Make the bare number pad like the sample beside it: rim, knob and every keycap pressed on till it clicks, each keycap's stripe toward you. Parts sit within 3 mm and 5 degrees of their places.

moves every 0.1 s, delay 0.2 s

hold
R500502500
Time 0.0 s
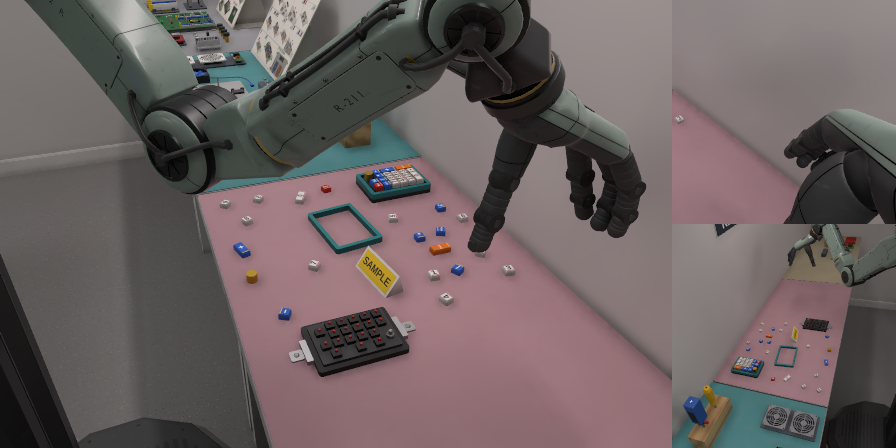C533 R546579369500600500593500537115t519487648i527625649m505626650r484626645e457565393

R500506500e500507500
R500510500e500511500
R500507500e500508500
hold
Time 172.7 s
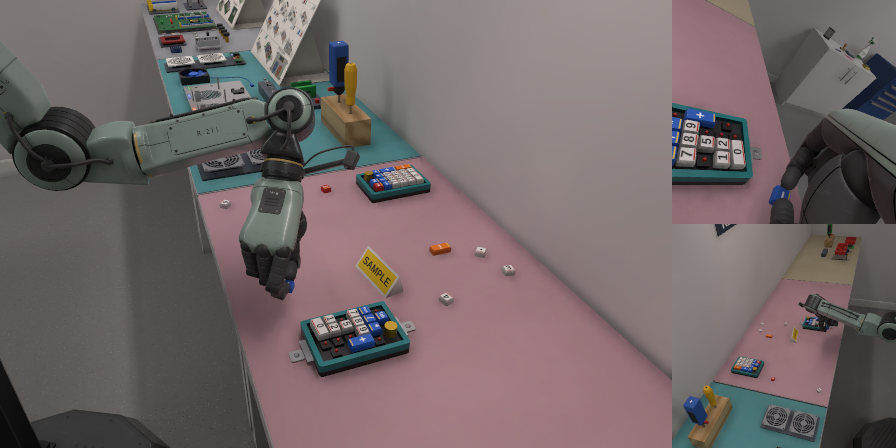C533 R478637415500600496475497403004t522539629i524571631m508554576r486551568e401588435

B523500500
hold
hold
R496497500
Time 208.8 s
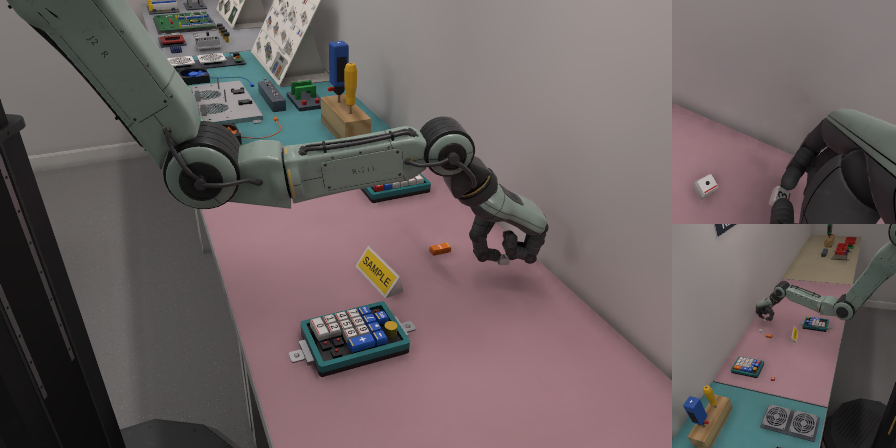C533 R562641437502600500600498497003t522539629i524571631m508553580r487549571e444591424

R448499467500529504500m500501498
R447501466500529504500
R447501466501529504500m500501499r500501499
R447501466501529504500
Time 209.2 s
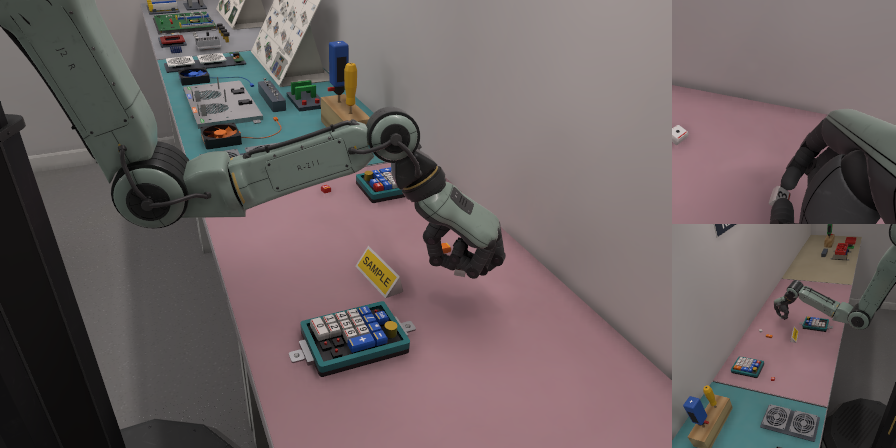C533 R539639423498600502590502456003t522539629i524571631m508553577r487550568e426597422

R446501466501529504500
R446501466501529503500
R447501466501529503500
R452505470502526503500
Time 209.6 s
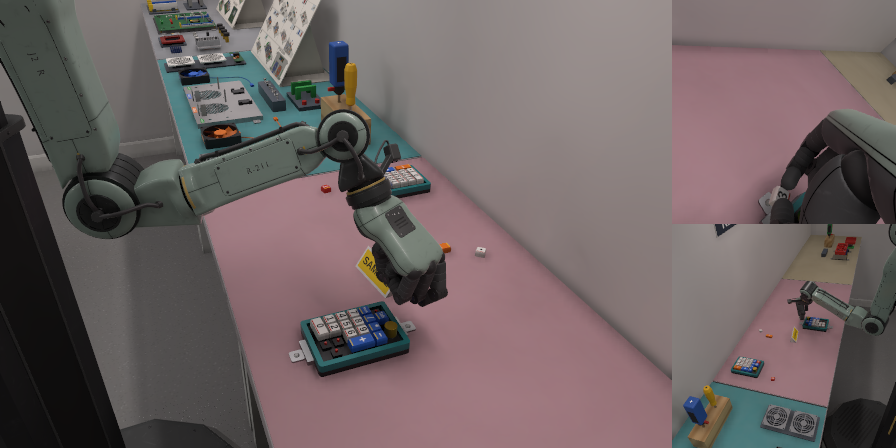C533 R515639408497600507562507422004t522539629i524571631m508554576r487551568e411600421

R460509475502522503500
R471510481501516502500
R481508487500510502500
R490505494499505502500
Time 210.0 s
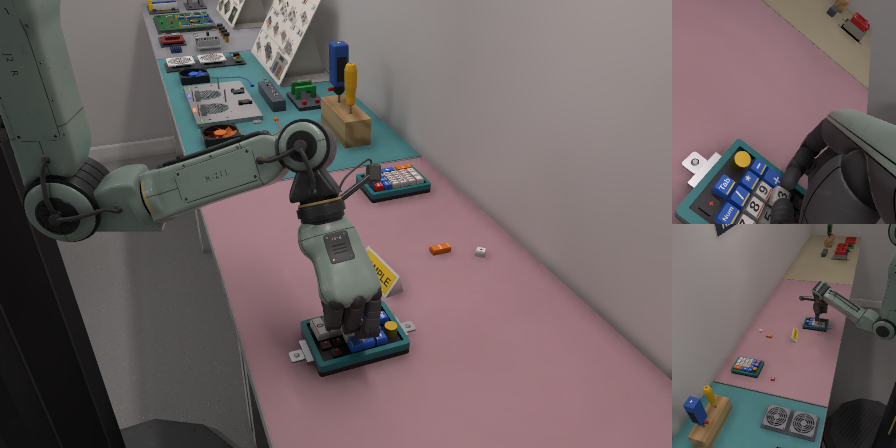C533 R497642398498599511533511406004t522539629i524571631m508554576r487551568e400600420

R497502498499502501500
hold
hold
R500501501500501500500
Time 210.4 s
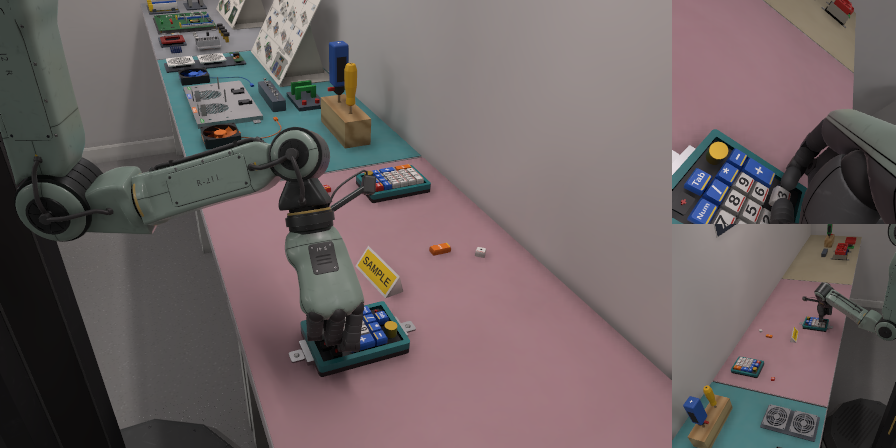C533 R494643396497599511528511405004t522539629i524571631m508554576r487551568e399600420

R500502501
R500504501
R500506501
R500506500
R500504500
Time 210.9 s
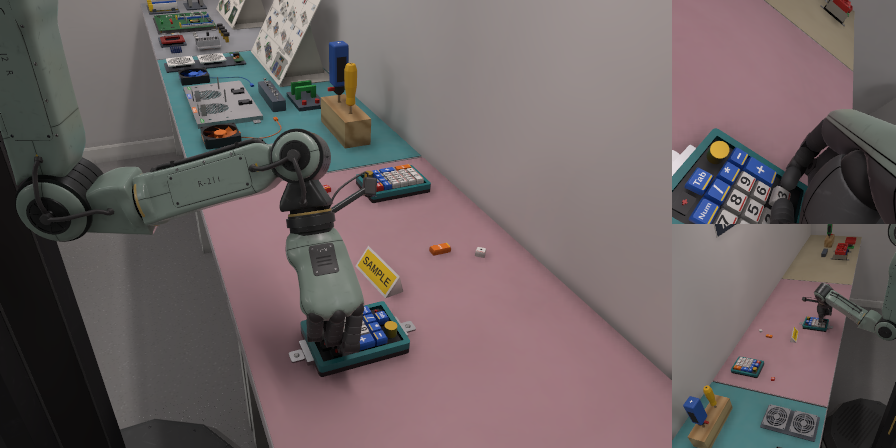C533 R494645396497599511527511404004t522539629i524571631m508554576r487551568e399600420

R500502500
hold
hold
Rt501503499i501497499
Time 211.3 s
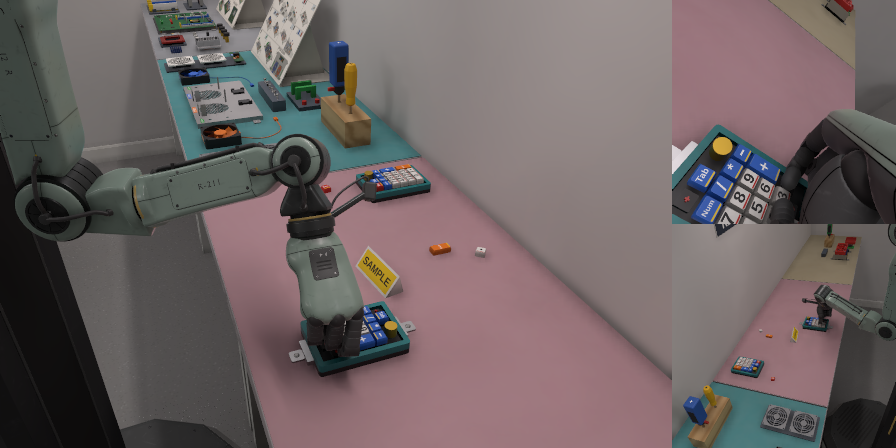C533 R494646397497599511527511404004t522539629i524571631m508554576r487551568e399600420

R500502500t501500500i500499500
Rt500499500i500501500
R500501500
R500500500t500498501i500502500
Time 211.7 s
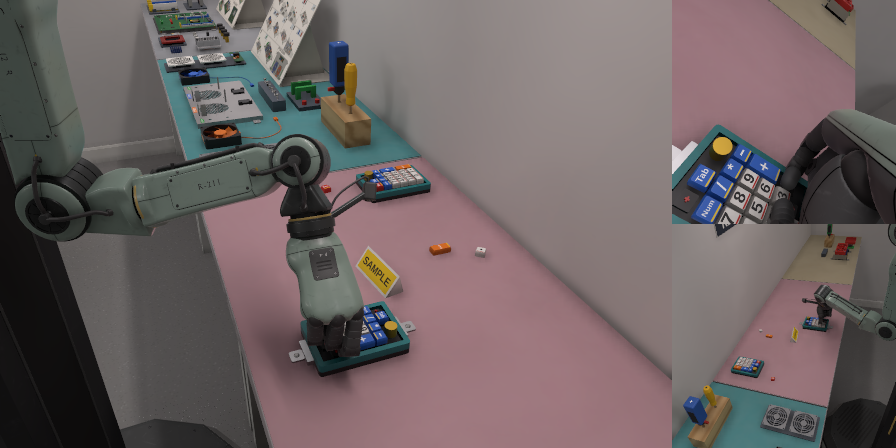C533 R494646397497599511527511404004t522539629i524571631m508554576r487551568e399600420

R500499500i500502500
R499496500497501499500t500493501i499505500m500500501r500500501
R499493501493501498500t500489500i498509500m500499506r500498505
R500492501489500497500t500489499i498511499m500500507r500499506
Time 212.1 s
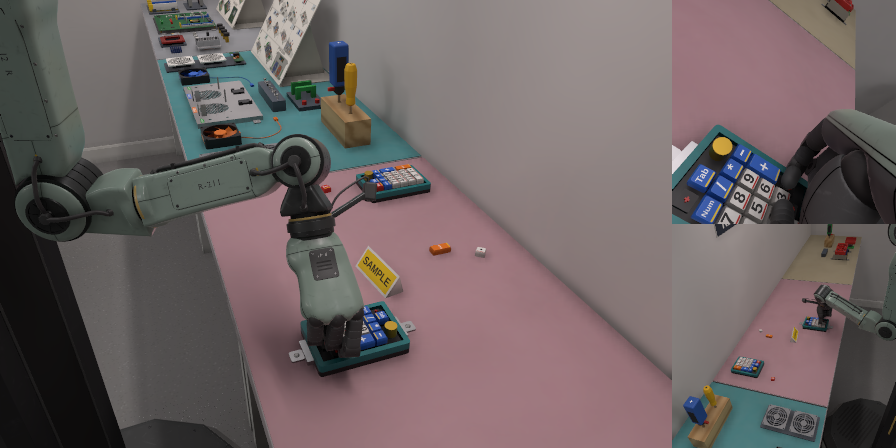C533 R494646396497599510527511404006t522538629i524573631m508554576r487551568e398600420

R501493501488499496500t500490499i499512499m500500507r500499506
R501495500490500497500t499491505i498511503m500500507r500499507
R500496499494500498500t498493505i498509505m500499506
R500498499497500499500t499496504r500499504
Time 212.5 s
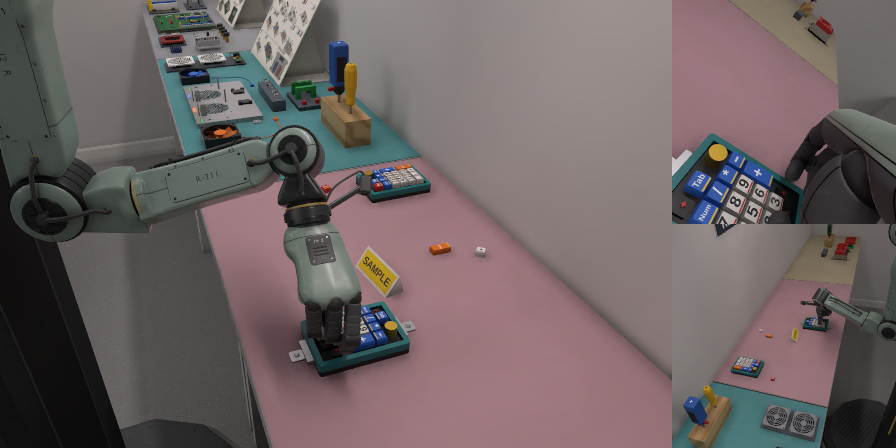C533 R495642396502600494527494404025t522525628i522586630m508553584r487550574e396600419

Rm500500502
Rt499500501m500500501
hold
R501500499t500500501
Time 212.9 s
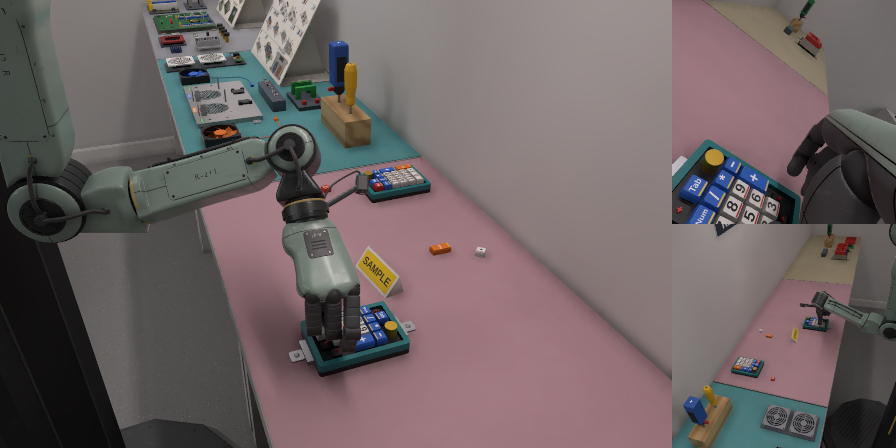C533 R495642396503599490527490404034t521520633i521593635m508552589r487548579e396599419

R504500493t501500500
R506500487
R506501487
R504503491
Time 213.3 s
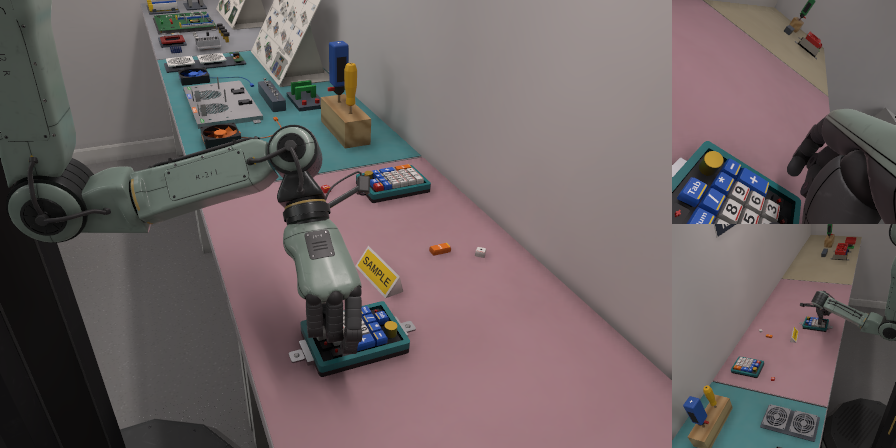C533 R496642393503599490527490404034t521520634i521593635m508552589r487548579e397600420

R502504496
R500506499
R500511500
R499516500
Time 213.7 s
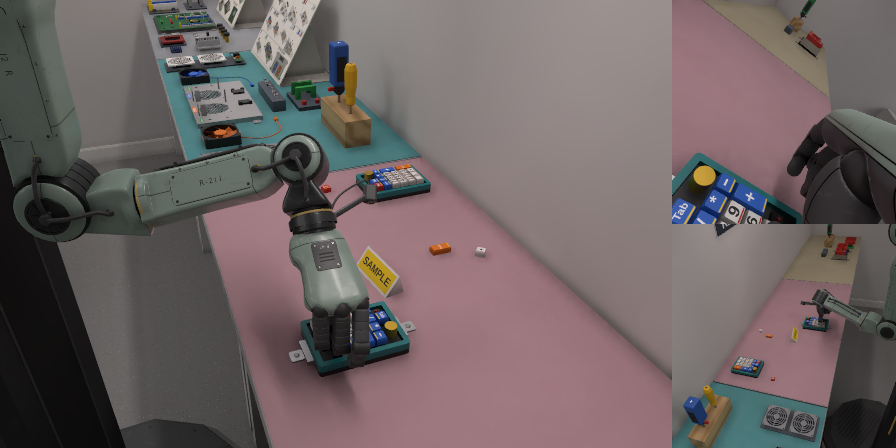C533 R497643390503599490527490404033t521520634i521593635m508552589r487548579e398600420

R499515500t501498502
Rt501496503
Rt501495504
Rt502494505
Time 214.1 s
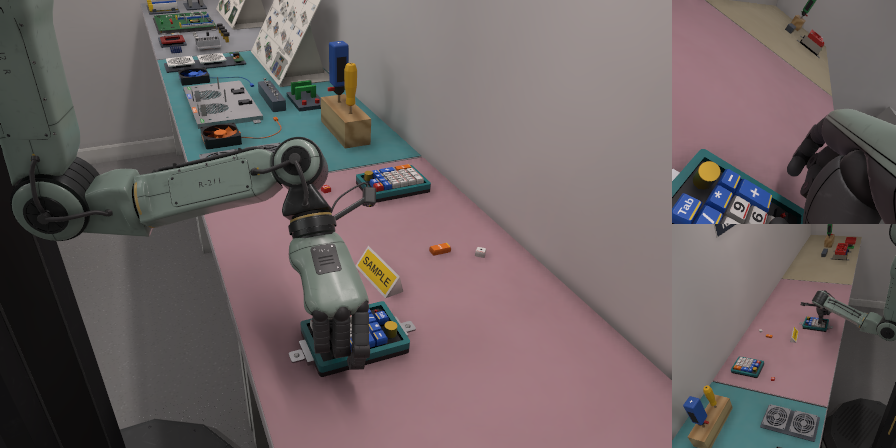C533 R497644391504600491527491404030t520523630i521593635m508552589r487548579e398600420

R499510498t503499500i501498497
R499500498t503504499i502495495
R500490500t502508499i501492496
R509485508498497500500t500511499i501490498
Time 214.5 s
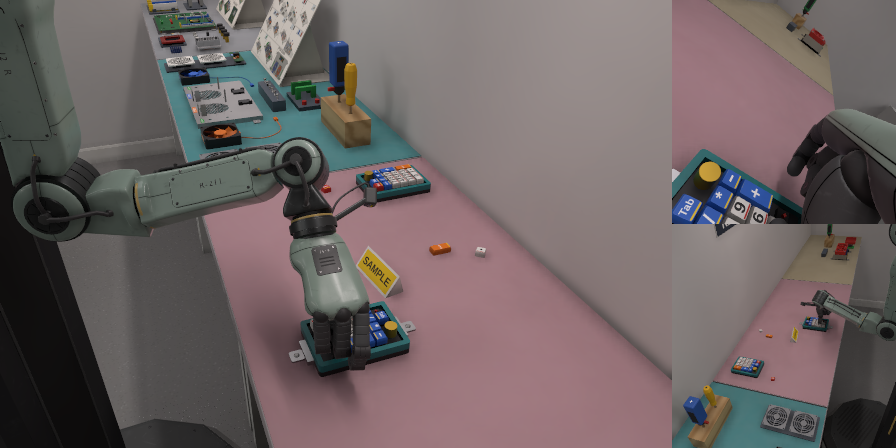C533 R497644391503600492527492404031t521522630i521592633m508552589r487548579e398600420

R517487519499493500500t500499499i500500499
R527493529500489500500t500499499i500499499m500500498r500500499
R536498537501486501500t500494500i500498500m500500501r500500501
R542500542502484501500t500501500m500500501
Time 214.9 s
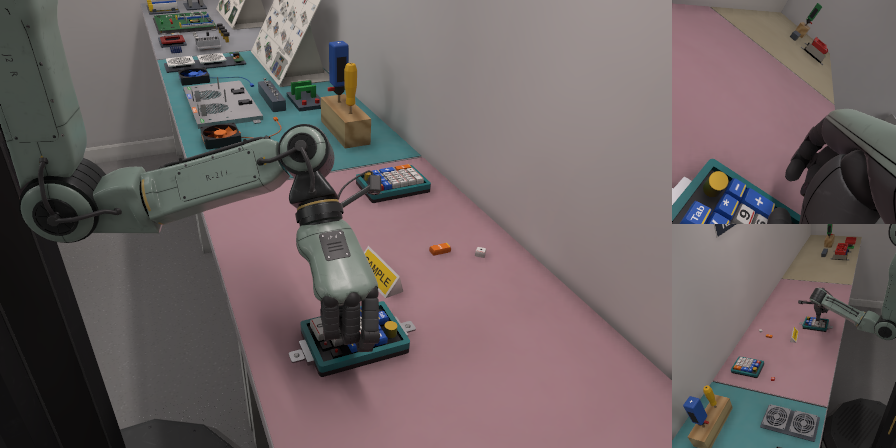C533 R503639396503599490534490406021t522529629i522585630m508552589r487548579e403600420

R544500544502483500500t500504500i500496500r500500501
R543500545502483500500i500497500
R543500546502483500500t500504500
R544500546502482500500t500503500
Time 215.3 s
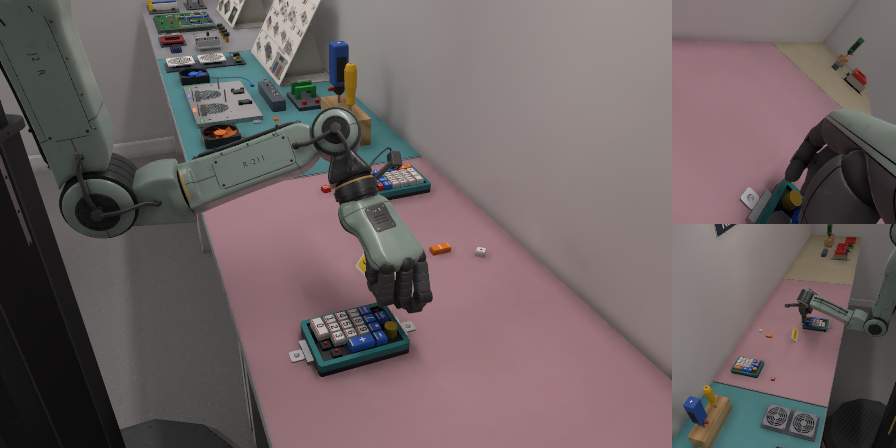C533 R522639415504600493556492417019t522529629i523581630m508552590r487548580e418599424

R544500545502482501500t500500499i500498500m500500499r500500499
R544504545502483501500t500499500i500500501m500500499r500500499
R544508544502483500500i500499500m500501500r500499500
R539511540502485500500t500502500i500498499m500500499r500500499
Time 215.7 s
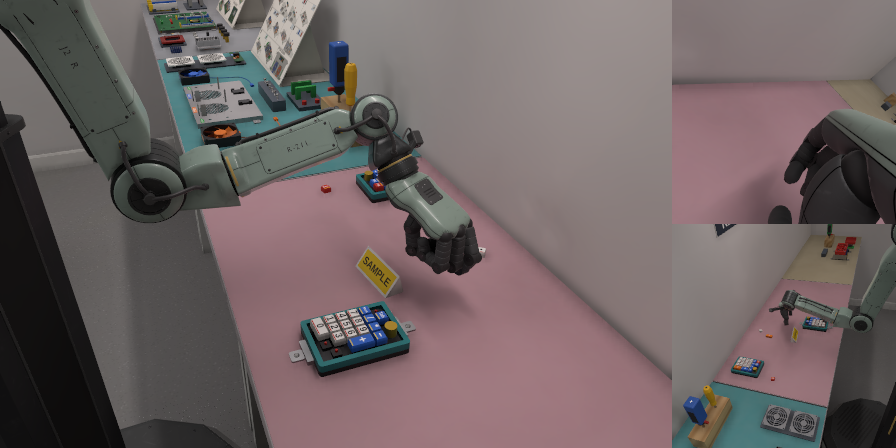C533 R541640435503600495576495435015t522532628i523579630m508552589r487549579e434595430

R532512534502487500500t500502500i500500499m500500501r500500501
R524510524501490499500i500501500
R516508515501494499500m500500501r500500501
R508504507
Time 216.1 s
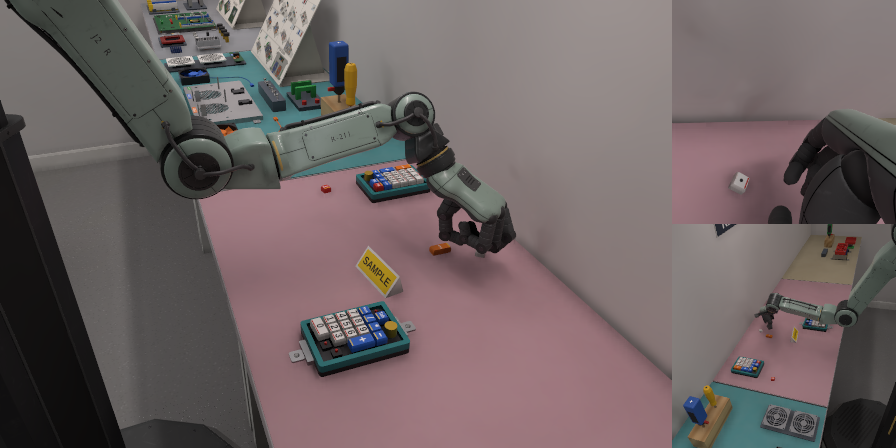C533 R557645452502600497588497453014t522533628i523578630m508552589r487548579e447589435

R502501501501499500500
hold
hold
R501504501t500501500i500498500
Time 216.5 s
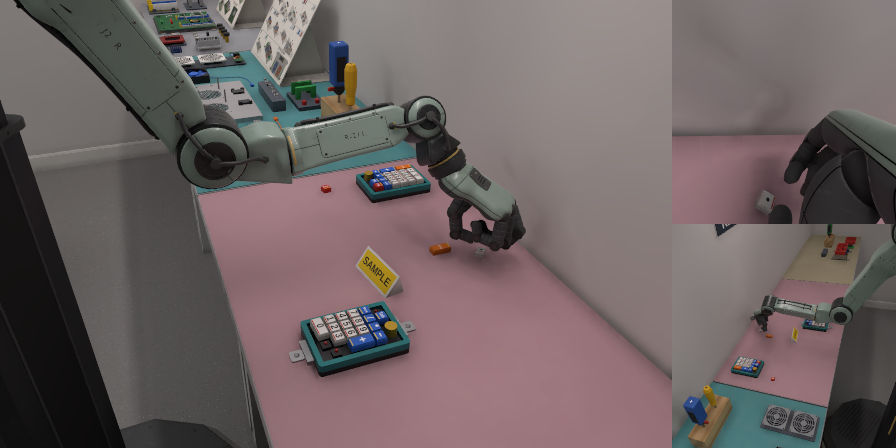C533 R560646455502600498590497456014t522533629i523579630m508552590r487548580e449588436

R502508504t500505500i500495500
R502510504
R501510502500500499500t500501500i500499500
R500507501t500501499i500498499m500500498r500500498
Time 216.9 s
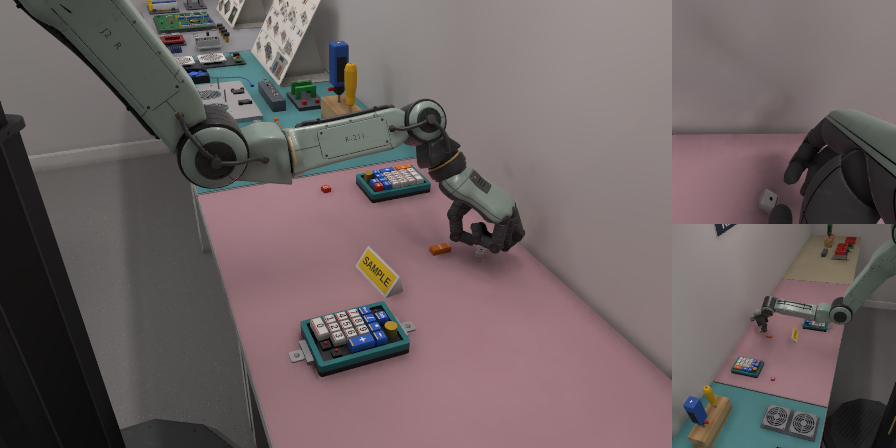C533 R561649456503600498590497456010t522535629i523577631m508552590r487548580e449588437

R499505500t500499500i500499500m500500499r500500499
Rt500499500i500499500m500500501
Rt500501499i500497499m500500499
Rt500499500i500500501m500500501r500500501
